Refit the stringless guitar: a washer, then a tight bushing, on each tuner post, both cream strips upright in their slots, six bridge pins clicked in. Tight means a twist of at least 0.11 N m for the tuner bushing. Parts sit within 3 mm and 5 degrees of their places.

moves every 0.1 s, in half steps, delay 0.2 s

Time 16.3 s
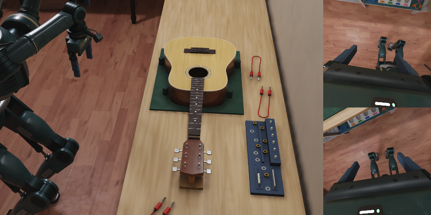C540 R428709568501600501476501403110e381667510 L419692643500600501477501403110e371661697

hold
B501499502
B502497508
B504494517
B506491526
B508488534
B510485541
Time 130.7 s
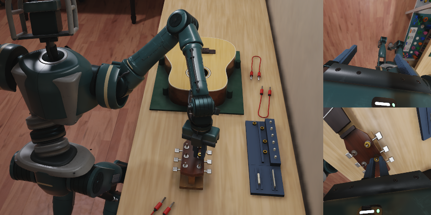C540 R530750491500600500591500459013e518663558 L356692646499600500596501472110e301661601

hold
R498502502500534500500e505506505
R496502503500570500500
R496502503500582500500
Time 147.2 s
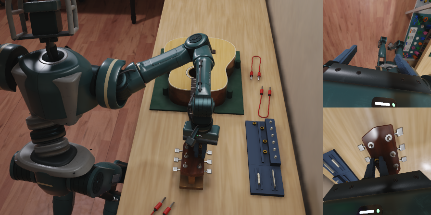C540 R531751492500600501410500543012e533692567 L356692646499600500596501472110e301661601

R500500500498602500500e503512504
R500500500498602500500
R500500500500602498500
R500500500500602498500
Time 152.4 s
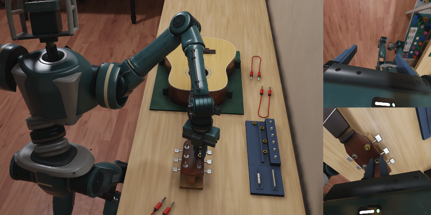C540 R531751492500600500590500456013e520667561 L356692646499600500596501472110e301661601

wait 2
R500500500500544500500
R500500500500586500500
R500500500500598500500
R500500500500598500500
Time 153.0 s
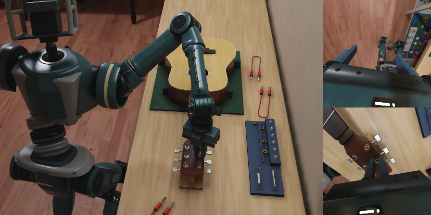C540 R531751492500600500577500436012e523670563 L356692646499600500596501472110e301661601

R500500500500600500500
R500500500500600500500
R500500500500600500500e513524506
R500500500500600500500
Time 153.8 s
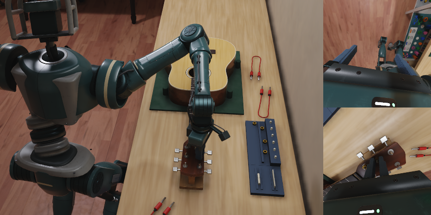C540 R531751492500600500441500419012e530684567 L356692646499600500596501472110e301661601

R500500500500600500500
R500500500500600500500
R500500500500600500500
R500500500500600498500
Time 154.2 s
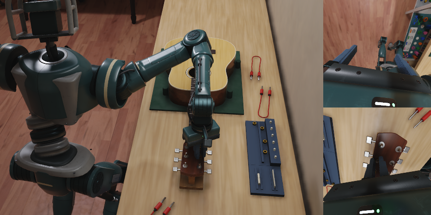C540 R531751492500600500402500482012e532689567 L356692646499600500596501472110e301661601

R500500500500600498500
R500500500500602500500
R502500500500600500500
R502500500500594500500
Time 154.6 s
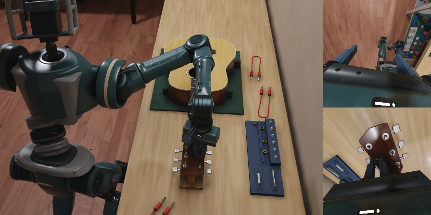C540 R531751492500600500416500554012e533694568 L356692646499600500596501472110e301661601

R502500500500558498500
R500500500500520498500
hold
hold
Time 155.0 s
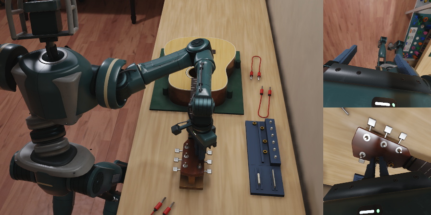C540 R531751492500600500457500590012e534696568 L356692646499600500596501472110e301661601

R500500500500542500500
R500500500500580500500
R500500500500560500500
hold
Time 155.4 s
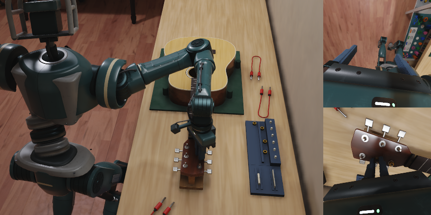C540 R531751492500600500477500597012e534698568 L356692646499600500596501472110e301661601

hold
hold
R500500500500530500500
R500500500500554500500
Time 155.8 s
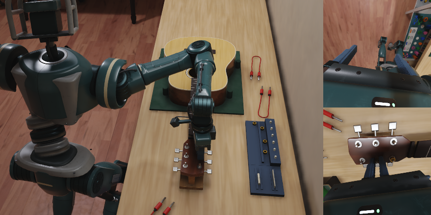C540 R531751492500600500494500600012e535698568 L356692646499600500596501472110e301661601

R500500500500540500500
R500500500500516500500
hold
hold
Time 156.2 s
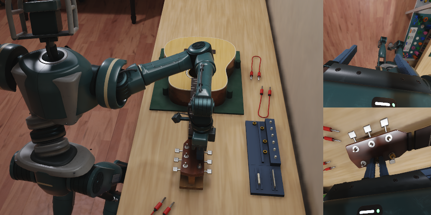C540 R531751492500600500521500598012e535700568 L356692646499600500596501472110e301661601

R500500500500530500500
R500500500500554500500
R500500500500540500500
R500500500500516500500
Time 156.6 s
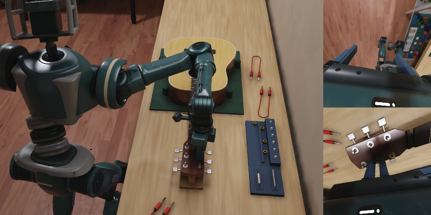C540 R531751492500600500535500594013e535700567 L356692646499600500596501472110e301661601

hold
hold
R500500500500532500500
R500500500500556500500
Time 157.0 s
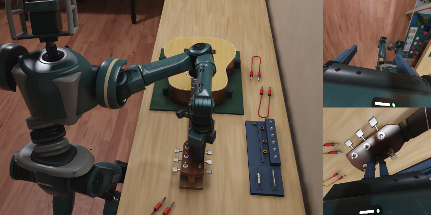C540 R531751492500600500546500589013e535701567 L356692646499600500596501472110e301661601

R500500500500542500500
hold
hold
R500500500500502500510
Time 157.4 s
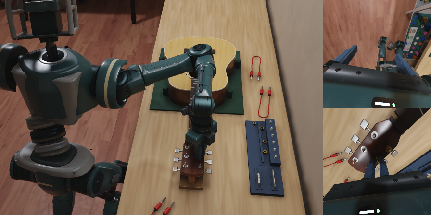C540 R531751492500600500568500573013e535702567 L356692646499600500596501472110e301661601

R500500500500502500506
hold
hold
hold
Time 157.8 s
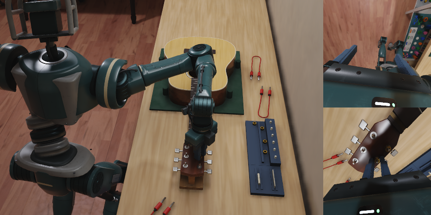C540 R531751492500600500569500573019e535702567 L356692646499600500596501472110e301661601

hold
R500482500
R502464502
R508462511
R516472519500496500500
R528480529500476500500e487484531
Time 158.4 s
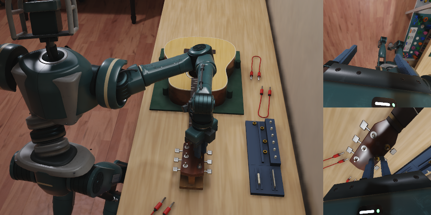C540 R531746493500600500569500573019e535701568 L356692646499600500596501472110e301661601

R538486538500454500500e483482540
R541492543500438500500
R543498545500428500500
R543502547500424500500
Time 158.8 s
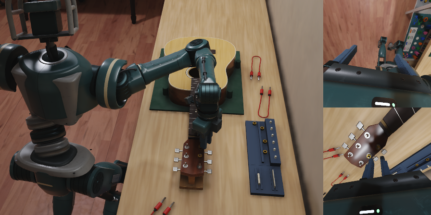C540 R538742500500600500549500587019e532698575 L356692646499600500596501472110e301661601

R543504547500424500500
R543506545500424500500
R543508545500424500500
R543510545502422500500
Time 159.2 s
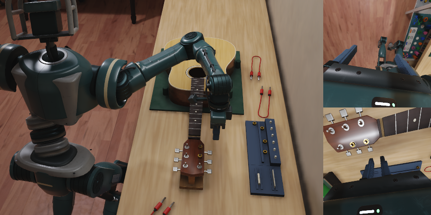C540 R548743510500600500494500600019e528696583 L356692646499600500596501472110e301661601

R541510545502424500500
R541510543500424500500
R541512545500424500500e485486517
R543514545500424500500e484484515
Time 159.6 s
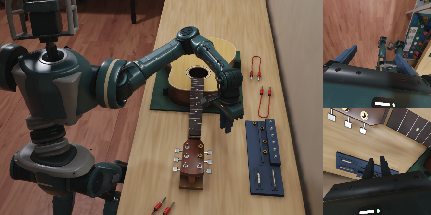C540 R557745520500600500440500580019e524694588 L356692646499600500596501472110e301661601

R543514543500424500500
R541514543500422500500
R541516543500422500500
R541518543500424500500
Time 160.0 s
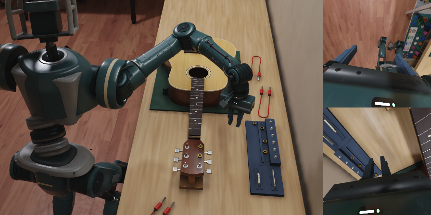C540 R566748529500600500406500533019e522692591 L356692646499600500596501472110e301661601

R541518543502424500500
R541520543502424500500e498494498
R541522543500424500500e500496498
R541522543500424500500e502500498
